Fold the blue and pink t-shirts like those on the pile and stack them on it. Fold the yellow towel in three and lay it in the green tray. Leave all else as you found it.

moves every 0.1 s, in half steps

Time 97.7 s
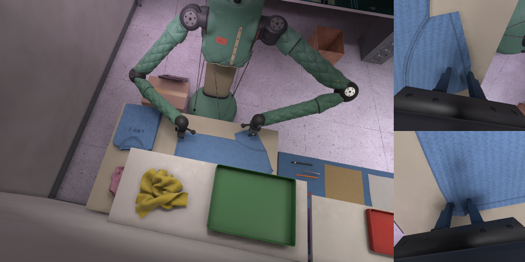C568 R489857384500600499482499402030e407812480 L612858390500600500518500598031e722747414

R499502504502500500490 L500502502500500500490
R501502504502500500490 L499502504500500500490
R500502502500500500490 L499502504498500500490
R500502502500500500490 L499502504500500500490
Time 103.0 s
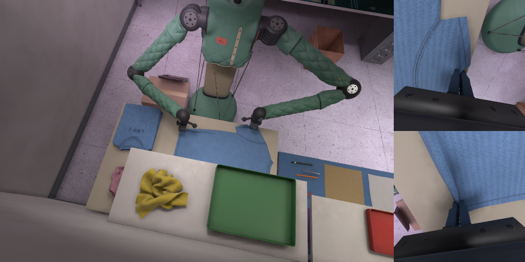C568 R491854395500600500482500402004e404811485 L614854402500600500518500598004e726746419

R509496563 L511496563
R511498565 L511498563
R509498563 L509498563
R509498561e493504532 L509498563e511502516
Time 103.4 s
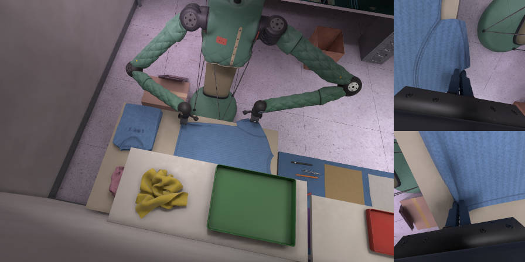C568 R493854408500600500482500402004e401810492 L616854415500600500518500598004e730747424

R509500551 L509498551e508500511
R507500537 L507498537
R502500522 L501498520
R499498508 L499498508
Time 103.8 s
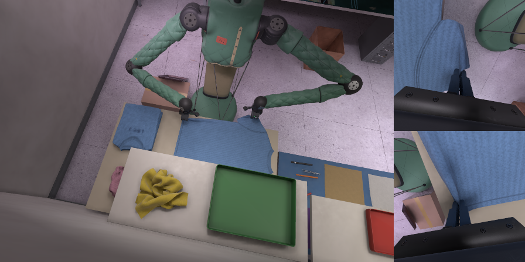C568 R494854415500600500482500402004e400810497 L618854421500600500518500598004e732747427

hold
hold
hold
hold
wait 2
